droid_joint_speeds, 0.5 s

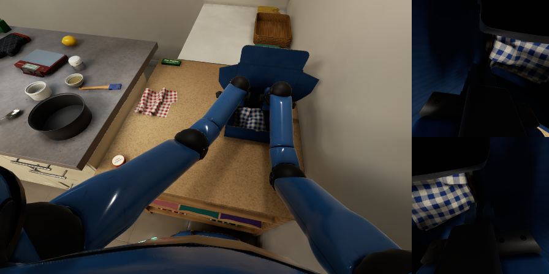R joints -1 36 71 1 -75 -85, 756 -194 93, 53 3 -85, 85 -7 53, 16. L joints -25 53 41 -7 -62 -69, 765 -80 95, 52 -12 -85, -85 7 -53, 16. Torso joints 629. Base. Head 7 56. Camera 101 8 742, 55 7 -83, 12 -99 0

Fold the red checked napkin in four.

[-0.01, 0.03, 0.25, -0.01, -0.45, 0.02, 0.83, 0.00, -0.05, 0.40, 0.09, -0.50, -0.03, 0.83, 0.000, 0.000, 0.000, 0.000, 0.00, 0.00]
